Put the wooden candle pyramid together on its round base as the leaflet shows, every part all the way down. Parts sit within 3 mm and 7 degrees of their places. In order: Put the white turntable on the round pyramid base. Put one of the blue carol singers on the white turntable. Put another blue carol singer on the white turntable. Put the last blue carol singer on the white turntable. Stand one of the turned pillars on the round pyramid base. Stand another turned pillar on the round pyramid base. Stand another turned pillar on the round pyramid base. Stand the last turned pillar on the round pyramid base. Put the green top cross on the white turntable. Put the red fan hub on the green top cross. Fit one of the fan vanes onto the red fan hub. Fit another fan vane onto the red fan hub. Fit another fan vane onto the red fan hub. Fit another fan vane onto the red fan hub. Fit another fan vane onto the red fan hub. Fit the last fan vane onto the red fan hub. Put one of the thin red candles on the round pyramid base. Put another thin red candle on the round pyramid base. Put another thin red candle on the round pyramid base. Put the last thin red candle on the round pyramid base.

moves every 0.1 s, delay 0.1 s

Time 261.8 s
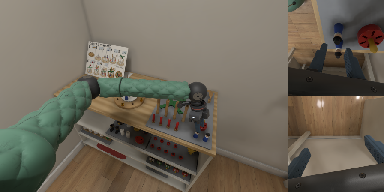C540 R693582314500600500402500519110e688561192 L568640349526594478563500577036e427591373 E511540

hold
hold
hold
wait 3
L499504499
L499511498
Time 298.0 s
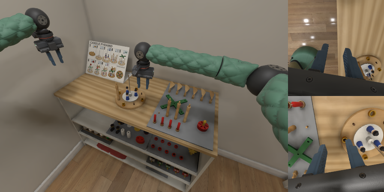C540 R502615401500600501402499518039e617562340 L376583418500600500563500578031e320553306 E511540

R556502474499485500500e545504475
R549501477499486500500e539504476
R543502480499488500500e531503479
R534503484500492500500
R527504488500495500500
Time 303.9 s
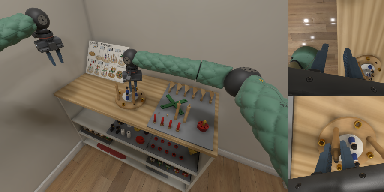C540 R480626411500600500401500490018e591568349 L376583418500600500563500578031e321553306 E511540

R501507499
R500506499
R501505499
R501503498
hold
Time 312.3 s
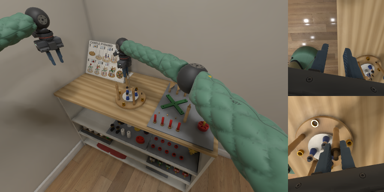C540 R464624452500600500541500591018e545565352 L376583418500600500563500578031e321553306 E511540

hold
hold
R502500498
R503503498
R502506498
R501507498e480502496
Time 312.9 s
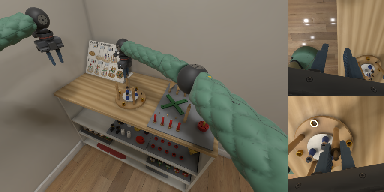C540 R464626452500600500541500591018e545567352 L376583418500600500563500578031e321553306 E511540

R501508498500500500500e478504496
R501506498e479506496
R501504497
R502500498
hold
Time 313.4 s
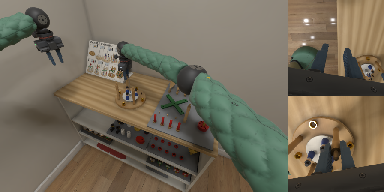C540 R465629452500600500541500591018e545567352 L376583418500600500563500578031e321553306 E511540

hold
R501500498500500500517
hold
hold
hold
R501497498
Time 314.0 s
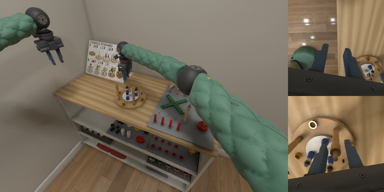C540 R464630452500600500541501591035e545567352 L376583418500600500563500578031e321553306 E511540

R502490498
R502482497
R501475497
R501469498
R504464495500498500500
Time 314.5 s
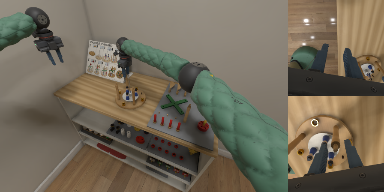C540 R465620452500600500541500591035e546563352 L376583418500600500563500578031e321553306 E511540

R509460491500495500504
R521462483500486500500e521486502
R532472474500477500500e541489501
R543486467500473500500
R547499462499472500500
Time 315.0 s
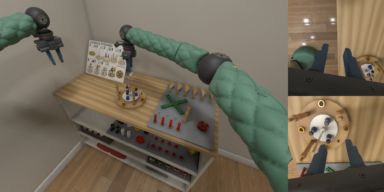C540 R478604441500600501511499599039e571556353 L376582418500600500563500578031e321553306 E511540

R548505460499472500500
R548506460499473500500e554510489
R550506459499472500500e556508485
R549506459499472500500e552509483
R549508459498473500500e549510481
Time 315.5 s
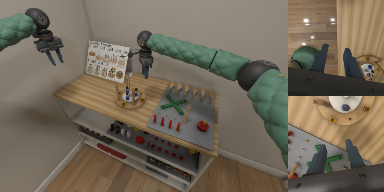C540 R503608420500600501460499592039e606560344 L376583418500600500563500578031e320553306 E511540

R550507459498472500500e549508478
R550507459499472500500
R550507459499472500500
R550507459499472500500
R549506460499473500500e543505469
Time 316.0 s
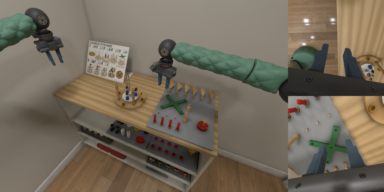C540 R530612399500600500419500559039e636564329 L375583418500600500563500578031e320553306 E511540

R548506461499473500500e542502467
R546506462500475500500e539502466
R542506466500479499500
R536505471499484499500
R528506477499490500500
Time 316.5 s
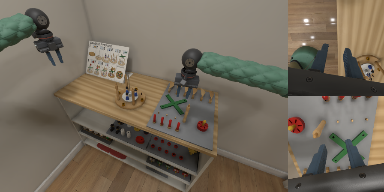C540 R553615381500600501402500521039e657564310 L375583419500600500563500578031e320553307 E511540

R520506483499494500500
R512507489
R506508495
hold
hold
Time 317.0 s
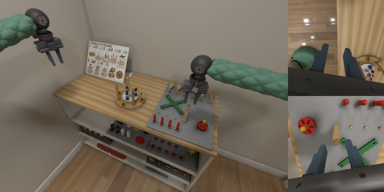C540 R558619376500600500401500516039e662566304 L375583419500600500563500578031e320553307 E511540

hold
hold
R500506498
R500514499
R501518499501500501500
R501518499e497508502
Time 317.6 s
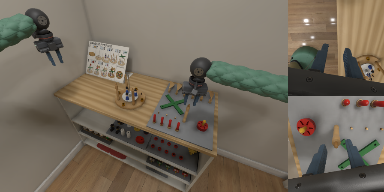C540 R558623376500600500401500516039e662569303 L375583419500600500563500578031e320553307 E511540

R501515498
R500512499500500500500
R500509499
R501504499500500500462
hold
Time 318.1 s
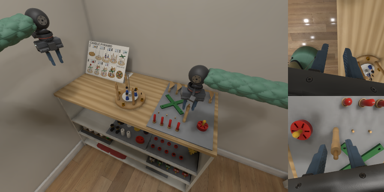C540 R558631376500600500401500516039e662571303 L375583419500600500563500578031e320553307 E511540

R501499499
hold
hold
hold
R500497499
R500490499
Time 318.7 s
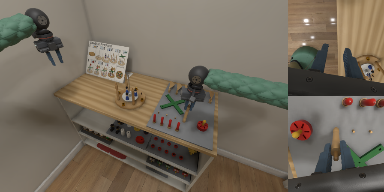C540 R558631376500600500401500516018e662571303 L375583419500600500563500578031e320553307 E511540

R500483500
R494479505500498500500
R486479512500494500500
R474486524500485500500
R463493535501476500500e461496541
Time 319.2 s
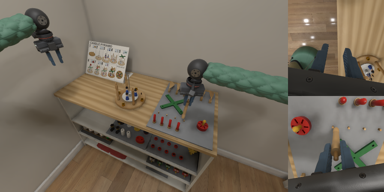C540 R554622381500600500400500509018e656567311 L375583419500600500563500578031e320553307 E511540

R457497541501469500500e453496545
R454497543500466500500e449499544
R454497543500465500500e444500543
R453496544501464500500e442499540
R454497543502465501500e442497536
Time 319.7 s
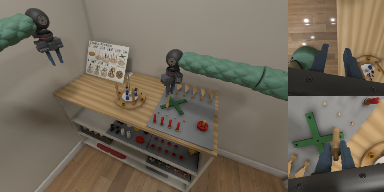C540 R529621404500600499413500450018e630565332 L375583418500600500563500578031e320553306 E511540

R453497544501465501500
R453497545501465500500
R454497543502466500500
R460497538502470500500
R465497533501474501500e440497519
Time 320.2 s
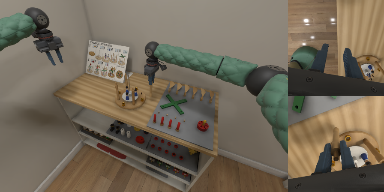C540 R504620428500600499461499408018e598563347 L375583418500600500563500578031e320553306 E511540

R474500525501483501500e451499513
R480503519501489500500
R490508510
R497508503501499500500
R501505500
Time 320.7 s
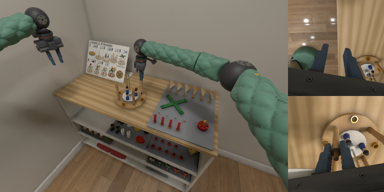C540 R493623439500600499484499401018e585563350 L376583418500600500563500578031e321553306 E511540

hold
hold
hold
R501500499
R501503499
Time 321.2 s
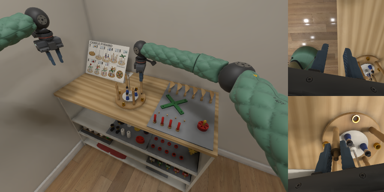C540 R492624439500600500484500401018e585563350 L376583418500600500563500578031e321553306 E511540

R501506499
R501508499
R501508499
R501507498
R501504498
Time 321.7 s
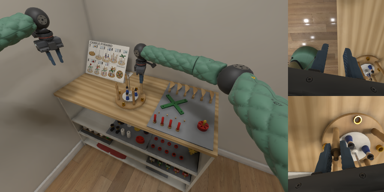C540 R493629439500600500484500401018e584566350 L376583418500600500563500578031e321553306 E511540

hold
hold
hold
R501500499500500500517
hold
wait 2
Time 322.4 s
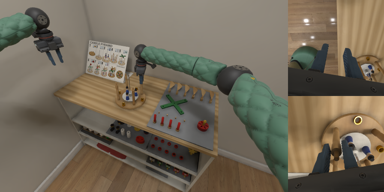C540 R493630439500600500484500401035e584567350 L376583418500600500563500578031e321553306 E511540

hold
R500497498
R500493498
R501486498
R502479499
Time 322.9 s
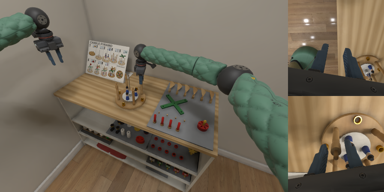C540 R492627439500600500484500401035e584565350 L376583418500600500563500578031e321553306 E511540

R502475498
R508478496500499500500e497492501
R517488493500497500500e508494498
R529501489500494500512
R541512485500491500500
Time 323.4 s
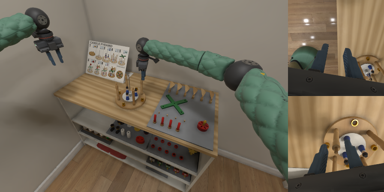C540 R500620437500600500489500401043e593561349 L376583418500600500563500578031e321553306 E511540

R549518482500489501500
R553521480500487501500e542513484
R554522479500486500500
R554521479500486500500
R553522480499487500500
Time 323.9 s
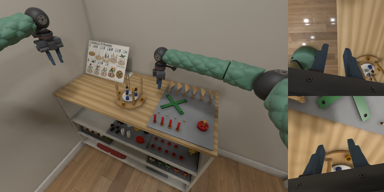C540 R527632427499600501513501401047e619567338 L375583418500600500563500578031e320553306 E511540

R552521481499488500500e533511480
R549520481500488500500e531507480
R543516483500489500500
R533513487500492500500
R525512490500495500500
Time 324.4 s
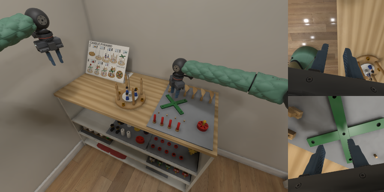C540 R551643418499600500533500406047e638571326 L375583418500600500563500578031e320553306 E511540

R517512493
R509510496
R504507498
hold
hold
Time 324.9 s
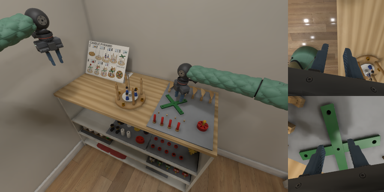C540 R556648416499600500535500406047e641574323 L375583418500600500563500578031e320553306 E511540

hold
hold
R500504499500499499500
R499511499
R499515499
R500514499
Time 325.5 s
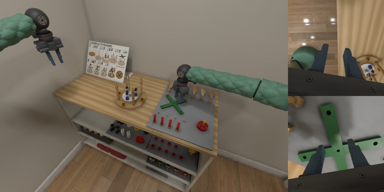C540 R556651417500600500536500407047e640576323 L375583418500600500563500578031e320553306 E511540

R501512499
R501510499
R500506499
R500503499500500500460
R501501499500500500460
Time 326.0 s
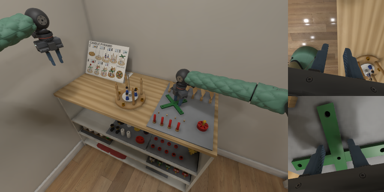C540 R556657417500600500536500407047e639579323 L375583418500600500563500578031e320553306 E511540

R501499499500500500460e494501504
R501498499500500500474e494498505
R501497499e494501504
R500490499e495501503
R499481499e496494504
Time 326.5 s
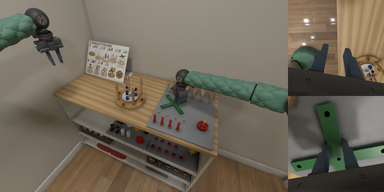C540 R556657416501600500536499407025e639577323 L375583418500600500563500578031e320553306 E511540

R496467500
R490455501
R477449504
R466452506e473481522
R455456509e464481527
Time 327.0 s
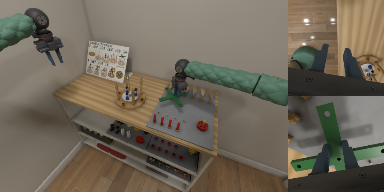C540 R548637418500600500536500407025e635567329 L375583418500600500563500578031e320553306 E511540

R450463510e458487528
R446466511e453491528
R447466511e452488526
R447466511e449487525
R447466510e446487524
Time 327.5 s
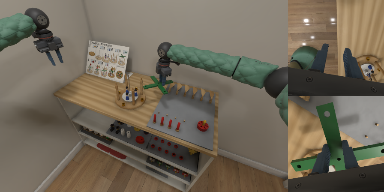C540 R520617424501600499536499407025e613558342 L375583418500600500563500578031e320553306 E511540

R447467510e445489521
R446468510e442489520
R450469510501500501500e445488516
R454473509e445490514 Le504502507
R462483508e450494511
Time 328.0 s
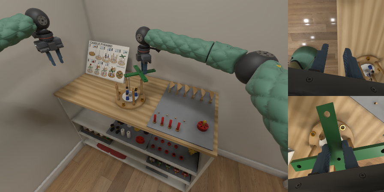C540 R492601431500600499536499407025e588550350 L376584418500600500563500578031e321553306 E511540

R468496506e454502509 Le504504508
R477508504e466508505
R489518501
R496516500
R500512499
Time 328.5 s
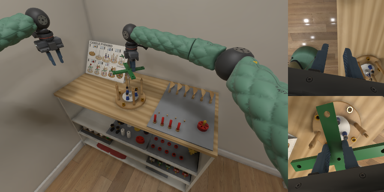C540 R479604434500600500536500407025e577553352 L376583418500600500563500578031e321553306 E511540

R501504498
R500500498
hold
hold
R501500498
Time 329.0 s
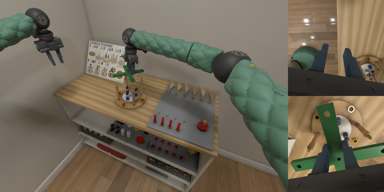C540 R478607434500600500536500407025e577554352 L376583418500600500563500578031e321553306 E511540

R502503498
R502505498
R501506498
R501511499
R501516499
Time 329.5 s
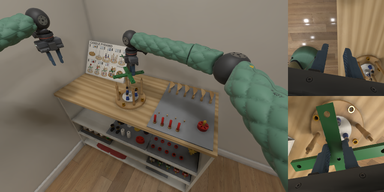C540 R478610433500600500536500407025e577556352 L376583418500600500563500578031e321553306 E511540

R501517499
R501515499
R501511499e487508502
R500509498e487505502
R500507498
